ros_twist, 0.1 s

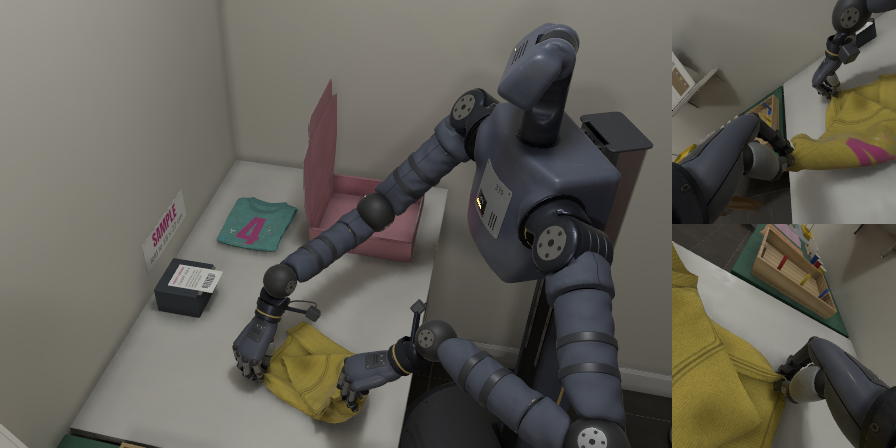R 607 14 16, 1 0 -100, 70 71 1, 0, tips 15 38 125, 21 53 127, 5 50 125, -13 47 122, -28 49 109. L 438 213 162, 17 -4 -98, -96 23 -17, 0, tips 17 -39 124, 22 -53 126, 8 -50 125, -13 -47 122, -28 -49 109. Base. Camera 639 1026 1264, -15 -76 -63, -98 19 0

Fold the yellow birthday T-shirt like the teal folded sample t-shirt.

right_twist: {linear: {x: 0.000, y: 0.000, z: 0.000}, angular: {x: 0.00, y: 0.00, z: 0.00}}
right_gripper: {position: 0.000}
right_thumb: {thumb_x: 0.000, thumb_y: 0.000, thumb_z: 0.000}
right_index: {index_x: 0.000, index_y: 0.000, index_z: 0.000}
right_middle: {middle_x: 0.000, middle_y: 0.000, middle_z: 0.000}
right_ring: {ring_x: 0.000, ring_y: 0.000, ring_z: 0.000}
right_little: {little_x: 0.000, little_y: 0.000, little_z: 0.000}
left_twist: {linear: {x: 0.000, y: 0.000, z: 0.000}, angular: {x: 0.00, y: 0.00, z: 0.00}}
left_gripper: {position: 0.001}
left_thumb: {thumb_x: 0.000, thumb_y: 0.000, thumb_z: 0.000}
left_index: {index_x: 0.000, index_y: 0.000, index_z: 0.000}
left_middle: {middle_x: 0.000, middle_y: 0.000, middle_z: 0.000}
left_ring: {ring_x: 0.000, ring_y: 0.000, ring_z: 0.000}
left_little: {little_x: 0.000, little_y: 0.000, little_z: 0.000}
cmd_vel: {linear: {x: 0.000, y: 0.000}, angular: {z: 0.00}}
